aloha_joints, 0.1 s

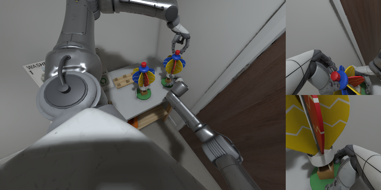R joints 48 -3 -64 71 -3 -55 115, 660 262 792, 17 66 -73, 97 -24 1, 70, tips 12 9 134, 26 95 136, 9 96 135, -11 44 70. L joints 93 78 -88 107 103 -45 3, 669 286 1044, -1 1 -100, -73 68 1, 31, tips 15 -27 134, 26 -74 136, 7 -74 136, -11 -44 66. Torso joints 672. Base. Head 43 54. Camera 105 52 1362, 43 40 -81, 69 -73 0
[1.628, 1.369, -1.542, 1.866, 1.798, -0.792, 0.057, 0.30, 0.015, -0.027, 0.134, 0.026, -0.074, 0.136, 0.007, -0.074, 0.136, -0.011, -0.044, 0.066, 0.830, -0.050, -1.110, 1.232, -0.056, -0.958, 2.011, 0.68, 0.012, 0.009, 0.134, 0.026, 0.095, 0.136, 0.009, 0.096, 0.135, -0.011, 0.044, 0.070, 0.672, 0.000, 0.000, 0.000, 0.757, 0.939]

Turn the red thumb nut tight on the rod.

[1.663, 1.384, -1.640, 2.009, 1.348, -0.817, 0.782, 0.30, 0.015, -0.027, 0.134, 0.025, -0.074, 0.136, 0.007, -0.074, 0.135, -0.011, -0.044, 0.070, 0.824, -0.056, -1.120, 1.199, -0.068, -0.942, 2.019, 0.69, 0.012, 0.007, 0.134, 0.026, 0.094, 0.136, 0.007, 0.095, 0.135, -0.011, 0.044, 0.070, 0.671, 0.000, 0.000, 0.000, 0.756, 0.939]
